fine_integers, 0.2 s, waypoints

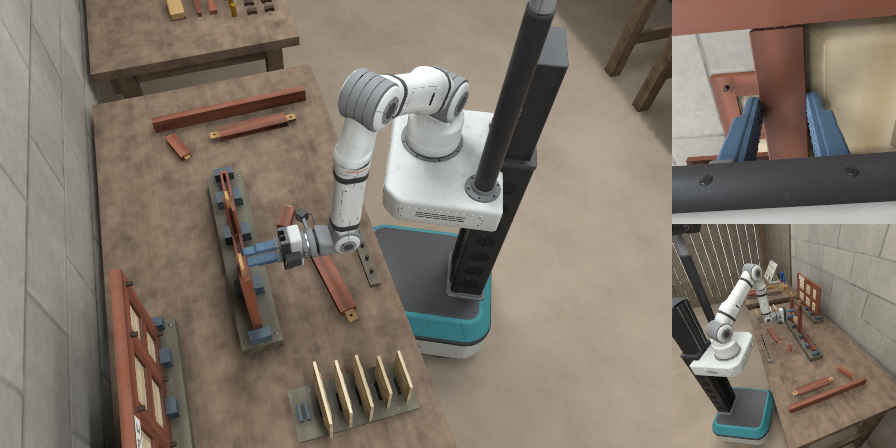R 448 454 189, 91 42 0, 0 0 -100, 35. Base. Camera 138 1111 1334, 9 -56 -82, -99 -16 0
44764,45408,18949,-13852,8856,-8880,3498,0,0,0

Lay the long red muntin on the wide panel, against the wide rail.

44761,45410,18920,-13871,8853,-8886,4998,24,1,3
